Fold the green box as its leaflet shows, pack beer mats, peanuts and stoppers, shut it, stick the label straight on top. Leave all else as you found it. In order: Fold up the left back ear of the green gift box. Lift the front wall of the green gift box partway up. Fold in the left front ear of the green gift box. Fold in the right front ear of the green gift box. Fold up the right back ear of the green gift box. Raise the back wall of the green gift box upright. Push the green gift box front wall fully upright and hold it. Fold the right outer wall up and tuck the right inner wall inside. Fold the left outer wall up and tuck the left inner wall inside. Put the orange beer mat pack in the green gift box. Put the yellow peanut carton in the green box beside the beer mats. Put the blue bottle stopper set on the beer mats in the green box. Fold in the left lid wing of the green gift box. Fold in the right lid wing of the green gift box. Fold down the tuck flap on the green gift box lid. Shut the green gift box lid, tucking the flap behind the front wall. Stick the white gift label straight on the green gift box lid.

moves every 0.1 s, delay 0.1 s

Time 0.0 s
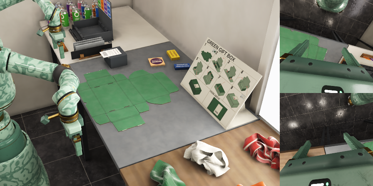C535 R434725487500600499453501588110e417690556 L392717652500600501453499588110e347651708

hold
R499497500 L499497500e499494499
R499490500e499488500 L499490500e497480496
R499481499e498478500 L499481499e495468493
R499475499e497472500 L499474499e494463492
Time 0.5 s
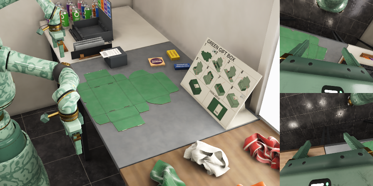C535 R434722487500600499453501588110e417688556 L392714652500600501453499588110e347647708

R499473500e497471500 L499472500e493465493
R499477501e496475500 L499477500e495471494
R500478501e496477500 L500479500e496474495
R500479500e496477499 L500480500e496475495
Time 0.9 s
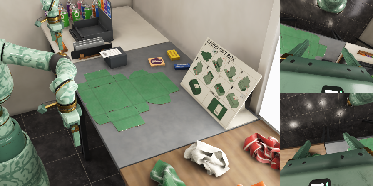C535 R433712487500600499453500588110e416676556 L391703652500600501453499588110e344633704

R500482500e496480499 L500483500e497477495
R500490500e495487500 L500490500e499483496
hold
hold
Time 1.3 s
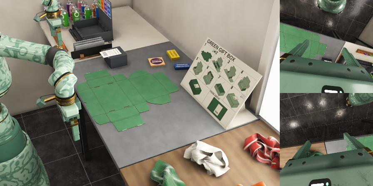C535 R433706487500600499453501589110e414668556 L391697652500600501453499588110e343624702

hold
hold
hold
L499499500 B501499500
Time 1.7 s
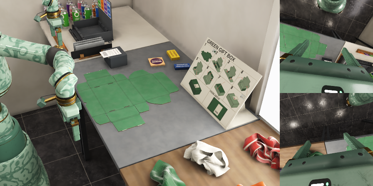C535 R434706487500600499453501588110e414668556 L392698652500600501453499588110e343623702

B503495500
B506490499
B510485498
B513480498
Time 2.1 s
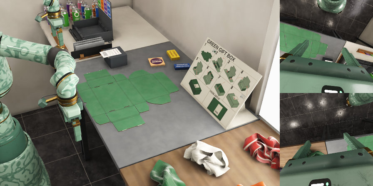C535 R436706485500600499454501589110e416668554 L394697650500600501453499588110e345623701

B516476498
R500500500 B519471497
B521467496
B523464496
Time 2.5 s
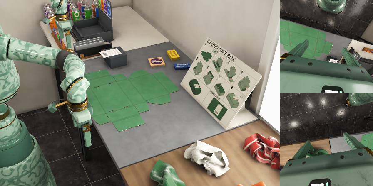C535 R446706478500600499454501589110e426668548 L406697643500600501454499589110e356623695

B525462496
B527459496
B527457496
B528456496
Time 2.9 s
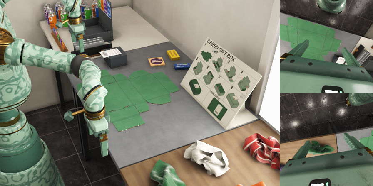C535 R462706467500600499455501589110e442668537 L424697632500600501455499589110e374623685

B528457496
B528457496
B527458496
B526459496
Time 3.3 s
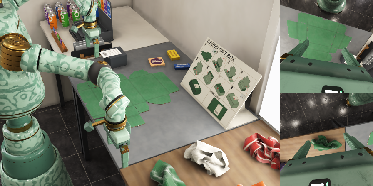C535 R480706454500600499456501590110e460668525 L443697620500600501456499590110e394623674

B525462496
B523465496
B521468496
B518472497
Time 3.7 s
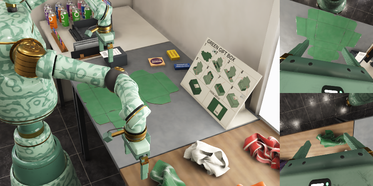C535 R495706443499600499457500591110e476668514 L460697609500600501457499590110e412623663

B515476498
B512481498
B509486499
B506491499
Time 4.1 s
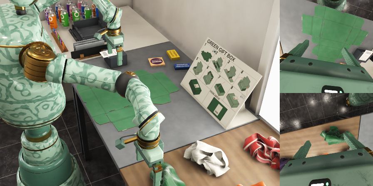C535 R503706436499600499458500591110e486668506 L469697603500600501458499591110e423623656

hold
hold
hold
hold
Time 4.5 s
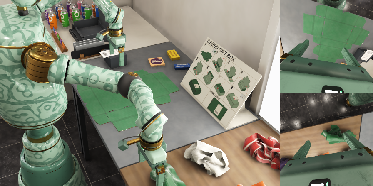C535 R505706435500600499458501591110e489668504 L471697602500600501458499591110e426623655

hold
hold
hold
hold
L491509516500500500460
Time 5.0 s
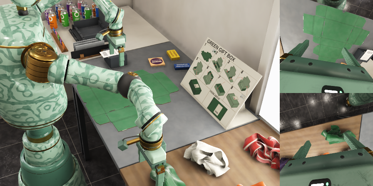C535 R505706435500600499458501591110e488668504 L471697602500600501458499591110e426623655

L484519531500500500460
L480523539499500500460
L480523540500500500460
L480523538500500500460
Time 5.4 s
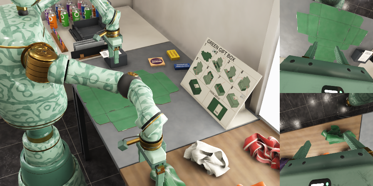C535 R505706435500600499458500591110e488668504 L466704612500600501458500591056e420627664

L480522537500500500470
L480522538
L481523539
L481523538500500500500
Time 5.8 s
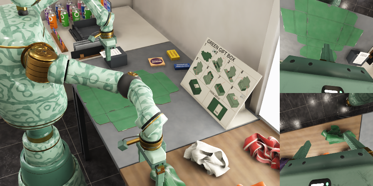C535 R505706435500600499458500591110e488668504 L458714628500600500458500591000e410633677

L481523538
L481523538500500500500
L481522538
L481522538
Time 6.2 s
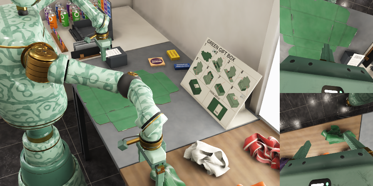C535 R505706435500600499458500591110e488668504 L451722643500600500458500591000e397641686

L482521536
L488513523
L495505508
hold
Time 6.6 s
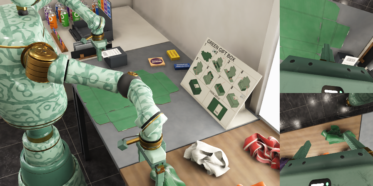C535 R504706435500600499458501591110e488668504 L443732659500600500458500591000e386646692

hold
L500499500
hold
hold
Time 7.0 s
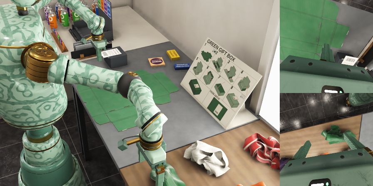C535 R505706435500600499458501591110e488668504 L443732659500600500458500591000e386646692

L500498500
hold
hold
hold
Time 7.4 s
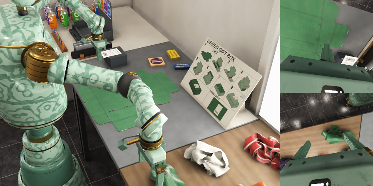C535 R505706435500600499458501591110e488668504 L443732659500600500458500591000e386646692

hold
R500499499499499500500
R501498498498499501500
R501496497496498502500
R502494495495497502500
R503493494493495503500e498508499
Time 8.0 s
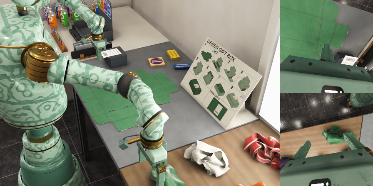C535 R505705434498600496457503590110e488668505 L443732659500600500458500591000e386646692

R504492494491494504500e497512500
R506491494490493504500e496513502
R508489494489492505500e496513501
R510488495487491506500e495515502
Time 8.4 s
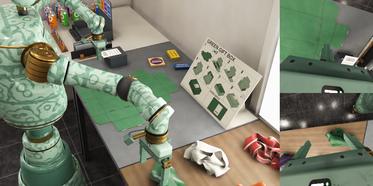C535 R507702432494599484449511585110e487672505 L443732659500600500458500591000e386646692

R512488497486490507500e493517503
R515489500485488508500e492518502
R517490503484487509500e491520503
R519491507483485510500e490521503
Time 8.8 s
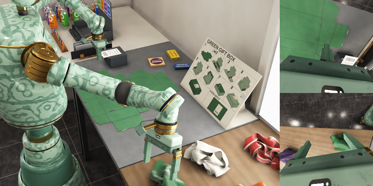C535 R512697430487592463435521573110e485679506 L443732659500600500458500591000e386646692

R521493511483484511500e489523502
R523497516483483512500e487524502
R524502521482481514500e485525502
R524507526481480516500e482526502
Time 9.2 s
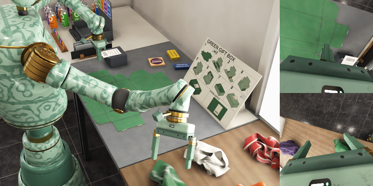C535 R521694435485577439417524551110e480688507 L443732659500600500458500591000e386646692

R524514532481478517500e480528501
R522522538482477518500e477529501
R519531543482476519500e475529500
R513537544480477519500e472528498
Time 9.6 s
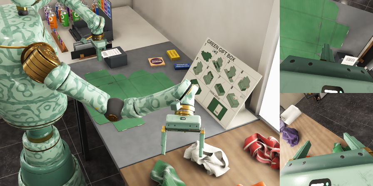C535 R532699448491554416402510517110e472699508 L443732659500600500458500591000e386646692

R507531535475480516500e471526490
R502501513465485503500e474520473
R500455491452488483500e479511452
R499420487445486468500e485499438
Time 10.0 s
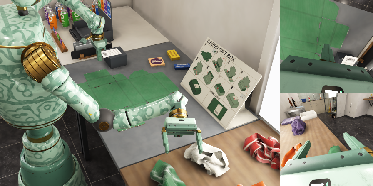C535 R536709462509517402401490489110e461710503 L443732659500600500458500591000e386646692

R497410502444478462500e488489434
R494419526444468464500e489480434
R490437551445458470500
R485462582441451482500
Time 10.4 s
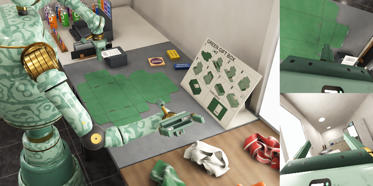C535 R535677464525436428412516455110e455707477 L443732659500600500458500591000e386646692

R482492615436460498500
R483516630438484504500e498489486
R484525627445505500500e502505507
R483527619450515492500
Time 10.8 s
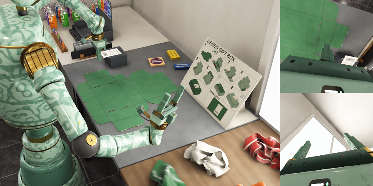C535 R529672507538409517448463423110e452697461 L443732659500600500458500591000e386646692

R479528611452517484500
R474530603453517478500
R472532596454516473500
R470533589456515469500
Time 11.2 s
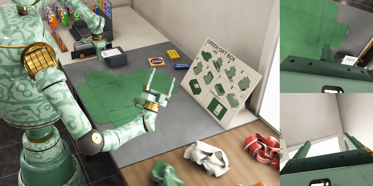C535 R521686554534432565425438475110e454703469 L443732659500600500458500591000e386646692

R470533580458514465500e510505521
R472532571460513461500e511503521
R475529562461512458500e511502522
R479525554464511456500e510502522
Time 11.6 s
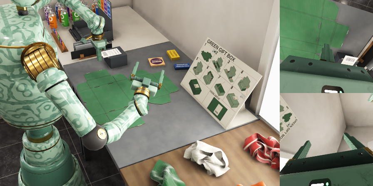C535 R509701588526467591404480520110e457706479 L443732659500600500458500591000e386646692

R483520546466510454500
R488514538468510456500
R494507529471509462500
R500505520475509474500e513494518
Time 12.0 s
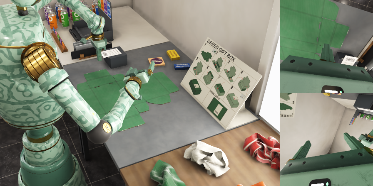C535 R501712608529498596418552525110e460708489 L443732659500600500458500591000e386646692

R504508511478508489500e512493515
R503513503480507505500e514490511
R499516497483506515500e515487507
R494520493484505519500e514487505
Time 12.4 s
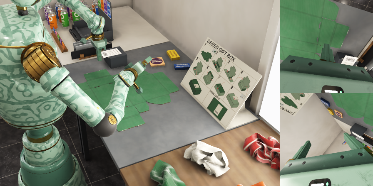C535 R502716614540523589432573512110e465705495 L443732659500600500458500591000e386646692

R489520491484503519500e513487504
R484520489483501518500e513488504
R480518487482499517500e512488504
R478517485482498515500
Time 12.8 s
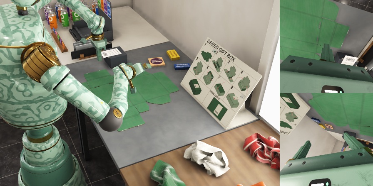C535 R498724610534553578415553501110e470700496 L443732659500600500458500591000e386646692

R477514483483497513500
R477512481483496512500
R477510480483495511500
R477507480484495509500e507491503
